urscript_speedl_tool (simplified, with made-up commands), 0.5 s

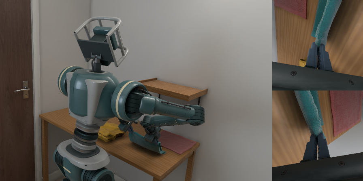R 183 643 1291, 37 80 48, 50 -60 62, 5. L 21 644 1422, 37 79 48, -49 61 -62, 4. Base. Camera 754, 2 24 97, 100 -8 0

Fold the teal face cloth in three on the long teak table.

right: speedl(in_tool([-0.001, -0.108, 0.008, 0.18, 0.00, 0.00]), a=5)
right: rq_move(245)
left: speedl(in_tool([0.000, 0.110, 0.007, -0.17, 0.00, 0.00]), a=5)
left: rq_move(255)
set_base([0.000, 0.000, 0.000])
